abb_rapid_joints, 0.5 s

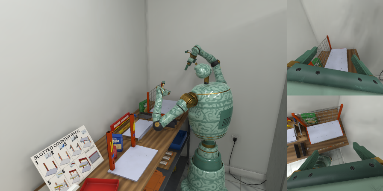R joints 145 31 -78 93 -127 142 -15, 416 -140 539, 49 0 -87, 39 -90 21, 110. L joints 26 48 13 144 -116 70 -40, 414 189 362, 63 -76 -14, -74 -54 -41, 110. Torso joints 322. Base. Camera -936 1390 900, 77 -55 -31, -59 -81 -3
T_ROB_R: MoveAbsJ [145.4,30.7,-77.9,93.0,-127.5,142.3,-14.6], vmax, fine, tool0;
T_ROB_R: g_MoveTo 110.0;
T_ROB_L: MoveAbsJ [25.6,48.1,12.9,143.8,-115.8,70.3,-39.9], vmax, fine, tool0;
T_ROB_L: g_MoveTo 110.0;
Set_torso [321.7];
Set_base [0.0,0.0,0.0];

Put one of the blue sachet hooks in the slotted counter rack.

T_ROB_L: MoveAbsJ [27.1,49.4,10.4,141.4,-117.9,71.6,-36.4], vmax, fine, tool0;
T_ROB_L: g_MoveTo 76.4;
Set_base [-0.1,0.1,0.0];
